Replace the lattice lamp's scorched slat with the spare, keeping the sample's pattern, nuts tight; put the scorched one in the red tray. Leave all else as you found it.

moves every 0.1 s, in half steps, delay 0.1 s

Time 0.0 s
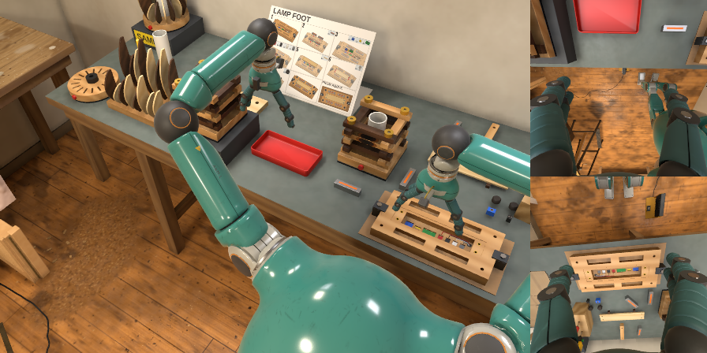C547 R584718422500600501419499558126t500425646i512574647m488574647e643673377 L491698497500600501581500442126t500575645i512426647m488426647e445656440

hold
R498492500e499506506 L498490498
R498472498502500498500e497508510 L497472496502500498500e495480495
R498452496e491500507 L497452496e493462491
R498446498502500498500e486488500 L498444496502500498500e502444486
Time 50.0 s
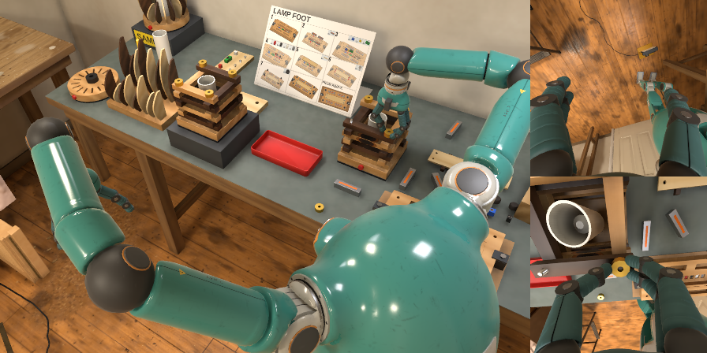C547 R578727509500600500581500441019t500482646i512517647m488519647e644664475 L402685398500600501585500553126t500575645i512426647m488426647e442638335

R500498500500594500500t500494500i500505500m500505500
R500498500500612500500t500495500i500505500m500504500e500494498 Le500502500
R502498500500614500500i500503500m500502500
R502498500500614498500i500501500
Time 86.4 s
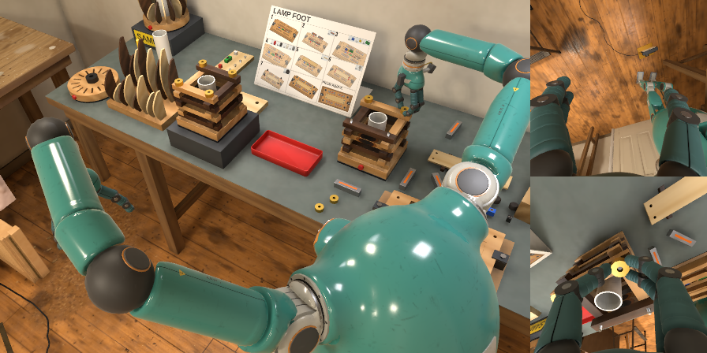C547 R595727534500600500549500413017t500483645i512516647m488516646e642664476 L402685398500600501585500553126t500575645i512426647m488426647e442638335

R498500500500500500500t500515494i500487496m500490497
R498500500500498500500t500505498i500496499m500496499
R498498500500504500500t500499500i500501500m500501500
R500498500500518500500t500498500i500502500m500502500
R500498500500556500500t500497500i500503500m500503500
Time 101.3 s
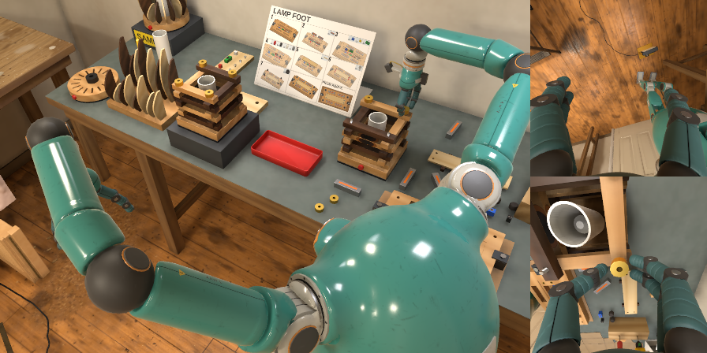C547 R595726534500600500567500574030t500476645i512523647m488523647e641660475 L402685398500600501585500553126t500575645i512426647m488426647e442638335

R500502500500614500500t500501500i500498500m500498500e494492499
R500502500500586500500t500509500i500490500m500489500
R500500500500544500500t500511500i500488500m500488500
Rt500501500i500499500m500498500
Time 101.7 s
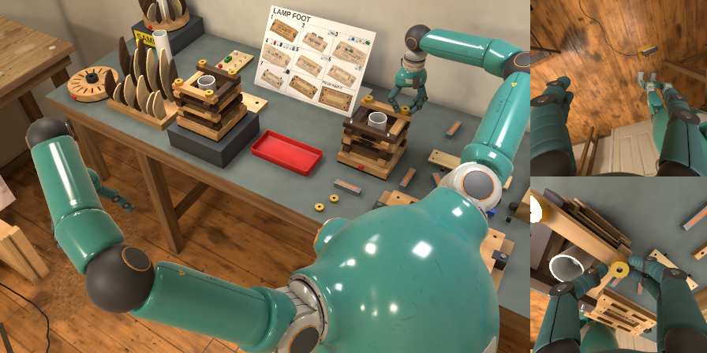C547 R595727534500600500600500506025t500478645i512520647m488520647e640658475 L402685398500600501585500553126t500575645i512426647m488426647e442638335

R500500500500498500500t500506497i500496497m500496497
R500502500500462500500t500513494i500490495m500491495
R500500500500418500500t500518492i500486494m500486494
R500498498500392500500
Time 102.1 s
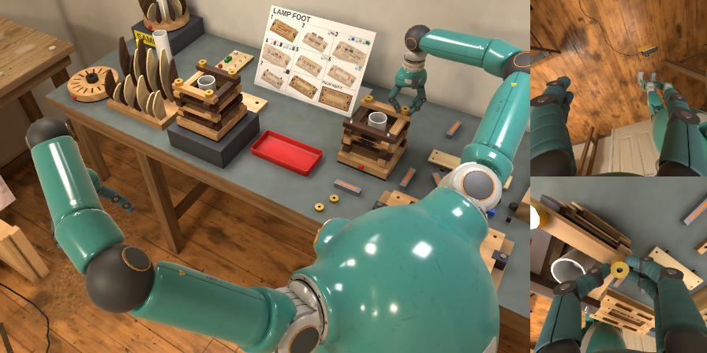C547 R595727534500600500599500511018t500482645i512517646m488516646e640659475 L402685398500600501585500553126t500575645i512426647m488426647e442638335

R500498498500386500500t500517492i500487495e502502498
R502498500500384500500t500517493
R502498500500384502500i500487496
R502498500500384502500
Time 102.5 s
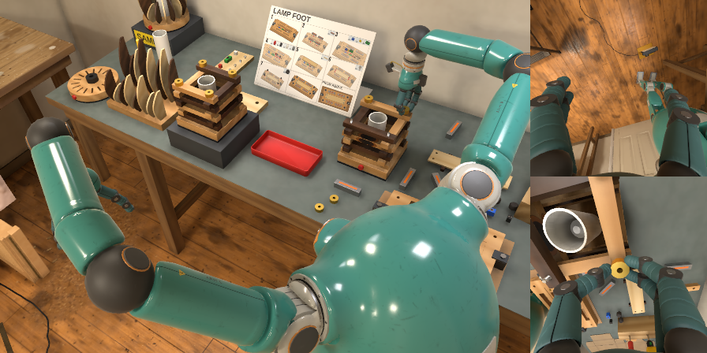C547 R595727534500600500559500581016t500483644i512516646m488516646e641660475 L402685398500600501585500553126t500575645i512426647m488426647e442638335

R502498500500382500500e498498500
R502498500500382500500
R502498502498382500500
R502498502498382500500
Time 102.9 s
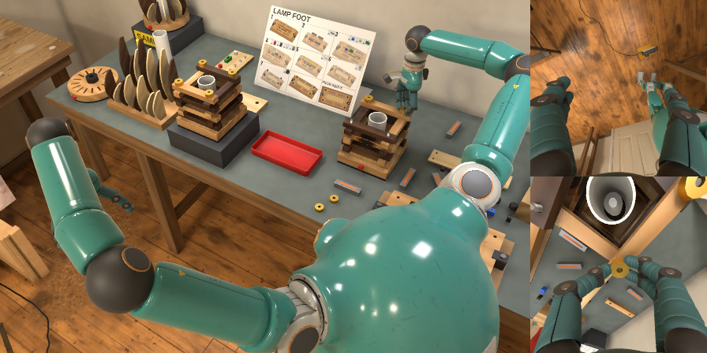C547 R595727533500600501476499597016t500482645i512515646m488515646e641661475 L402685398500600501585500553126t500575645i512426647m488426647e442638335

R502498502500384500500
R502498502500384500500e500502500
R500498502500382500500
R500498504500382502500
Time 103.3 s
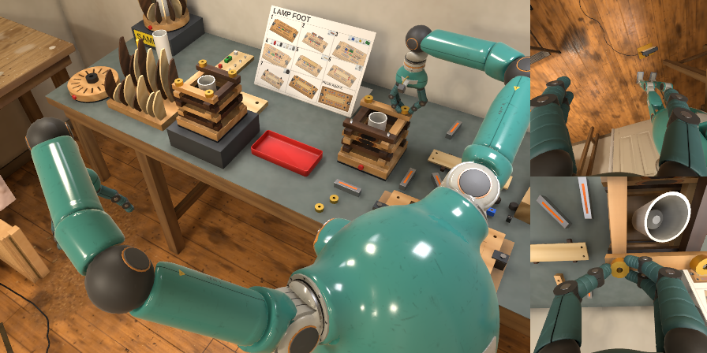C547 R595727533500600500411500545016t500483645i512515646m488515646e642662475 L402685398500600501585500553126t500575645i512426647m488426647e442638335

R500498504500384502500e498498498
R500498502500384500500
R498498504500384500500
R498498502500382500500
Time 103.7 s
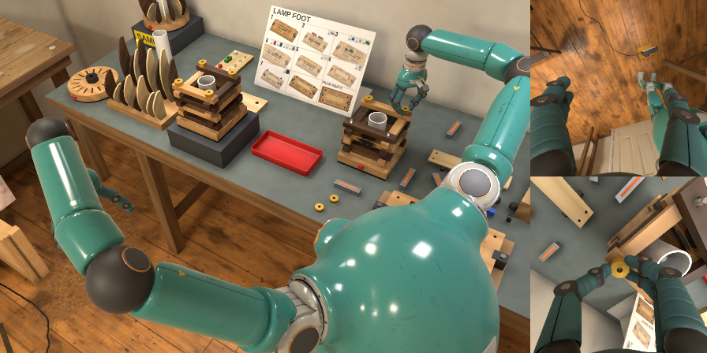C547 R596727534500600500408500460016t500483645i512516646m488516646e642662475 L402685398500600501585500553126t500575645i512426647m488426647e442638335

R498498502500382500500
R498498502500382500500e496500502
R498498502500384500500
R498498502500384500500
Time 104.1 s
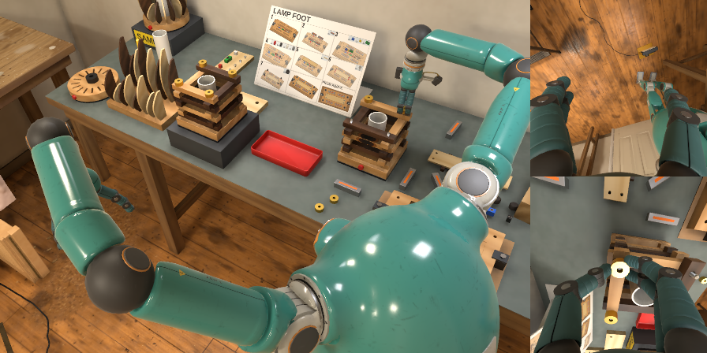C547 R595727534500600500472500404016t500483645i512516646m488516646e642663476 L402685398500600501585500553126t500575645i512426647m488426647e442638335

R498498500500384500500t500515493i500488495m500489496
R498498500500416500500t500507497i500495498m500495498e500500500
R498500500500460500500t500499500i500501500m500501500
Rt500498500i500502500m500502500
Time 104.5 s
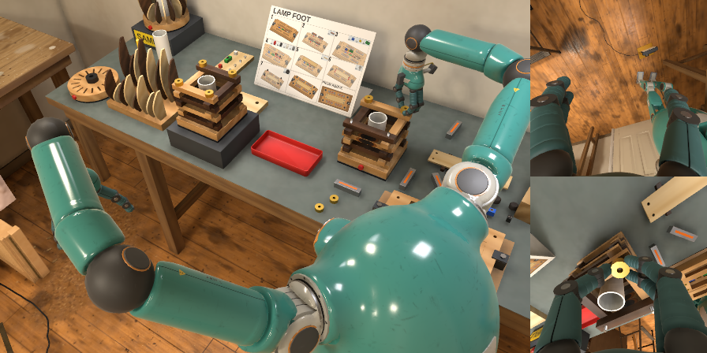C547 R595727534500600500547500412016t500483645i512516646m488516646e642664476 L402685398500600501585500553126t500575645i512426647m488426647e442638335

Rt500497500i500502500m500502500
Rt500496500i500503500m500503500
Ri500503500m500503500
Rt500499500i500503500
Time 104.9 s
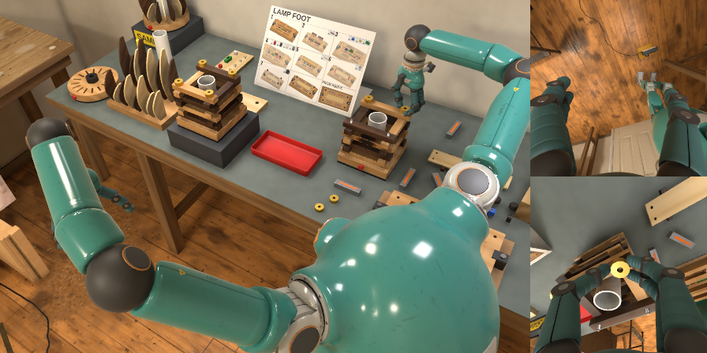C547 R595727534500600501551500414023t500479645i512519646m488519646e642664476 L402685398500600501585500553126t500575645i512426647m488426647e442638335

R500498500500504500500
R500498500500512500500t500499500i500502500m500501500
R502498500500544500500m500502500
R502498500500584500500
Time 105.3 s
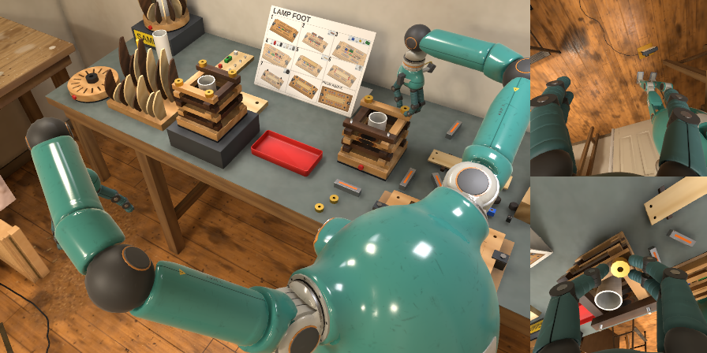C547 R595726534500600501547500412027t500478645i512522647m488521646e642664476 L402685398500600501585500553126t500575645i512426647m488426647e442638335

R502498500500608500500e498492498 Le500502500
R502498500500614500500t500499500
R500498500500614500500t500499501
R502498498500614500500
